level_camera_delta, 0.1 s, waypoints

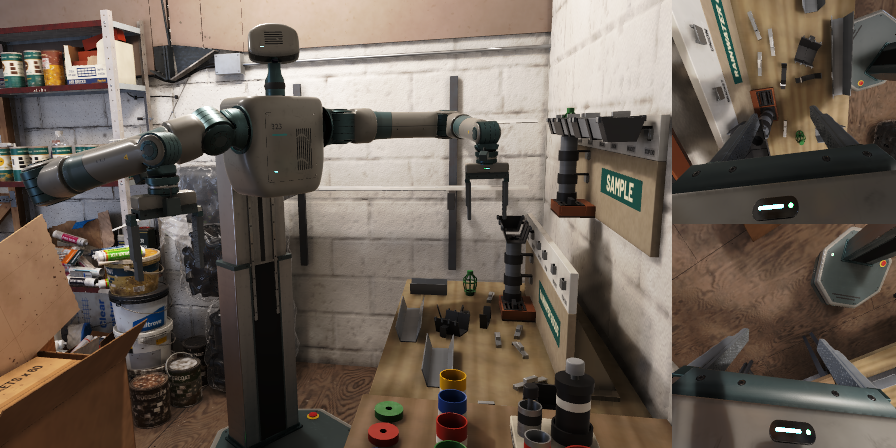R -371 298 1131, 0 100 0, 74 0 67, 128. L 467 297 1668, 2 100 0, -98 2 22, 95. Base. Camera 640, -1 18 98, 100 3 0

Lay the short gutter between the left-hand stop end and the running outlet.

R500500500500500500500 L414497444499500501500 B500500500
